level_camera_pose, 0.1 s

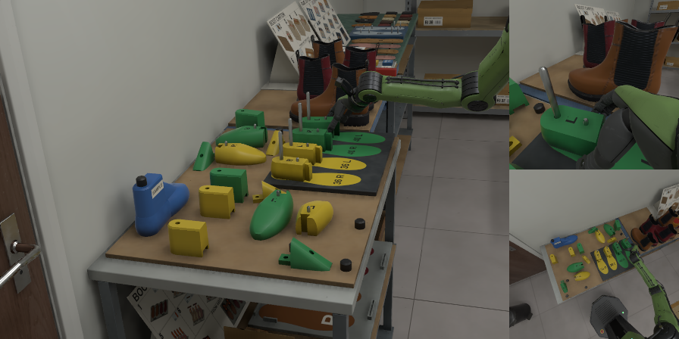R 183 690 1835, -55 83 8, 15 1 99, 69, tips 15 5 125, 24 89 126, 6 89 126, -10 40 66. Base. Camera 746, -3 41 91, 100 7 0
R546673709445583508515501599069t500500500i500500500m500500500r500500500 B500500500

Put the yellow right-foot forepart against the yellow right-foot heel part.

R546667709445583507515501599069t500499500
